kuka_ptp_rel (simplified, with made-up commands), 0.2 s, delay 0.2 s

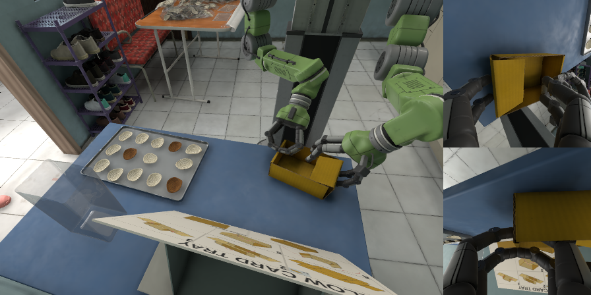R joints -41 -27 17 111 113 89 124, 438 -100 51, 71 -22 -66, 30 95 1, 2, tips 18 -9 129, 18 9 130, -18 5 129, -18 -6 129. L joints -7 -1 41 65 155 141 -146, 478 29 74, -15 -45 -88, -28 -84 47, 84, tips 19 49 147, 18 -50 147, -18 -50 147, -18 50 147. Torso joints 711. Base. Camera 901 -127 555, -65 -21 -73, -26 96 -5

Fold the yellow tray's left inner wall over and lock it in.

R: GRIP(0.0)
L: PTP_REL {A1 -1.41, A2 -0.56, A3 0.29, A4 0.70, A5 -2.24, A6 -0.93, A7 1.10}
L: GRIP(71.5)
L: SET_thumb({thumb_x 0.0, thumb_y -2.8, thumb_z -3.3})
L: SET_index({index_x 0.0, index_y -1.0, index_z 0.1})
L: SET_middle({middle_x 0.0, middle_y -9.7, middle_z 5.6})
L: SET_ring({ring_x 0.0, ring_y -4.8, ring_z -5.9})
